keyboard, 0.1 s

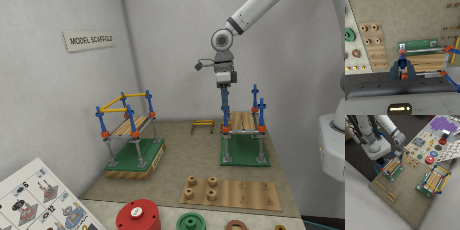R 163 256 736, 0 100 0, 24 0 97, 22. Base. Camera 1317, -5 35 94, 99 14 0

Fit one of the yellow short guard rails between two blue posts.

> r4
